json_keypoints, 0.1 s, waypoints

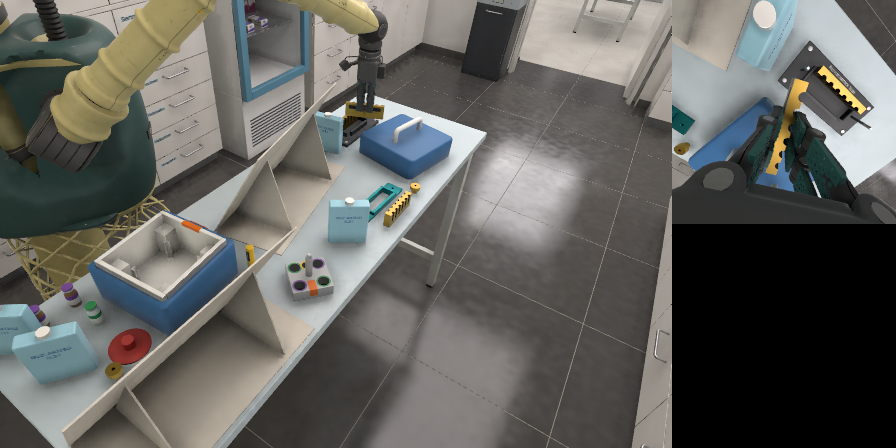R 844 9 967, 1 1 -100, 38 93 1, 14. Base. Camera 480 -1199 1589, 18 73 -67, 98 -20 4
{"arm": {"points": [843.4, 8.6, 1087.0, 837.9, -6.3, 966.8, 850.6, 25.0, 967.1]}, "base": [0.0, 0.0, 0.000]}

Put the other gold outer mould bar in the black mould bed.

{"arm": {"points": [845.0, 30.4, 1087.0, 844.2, 21.4, 967.0, 847.2, 41.1, 967.1]}, "base": [0.4, 0.0, -0.001]}
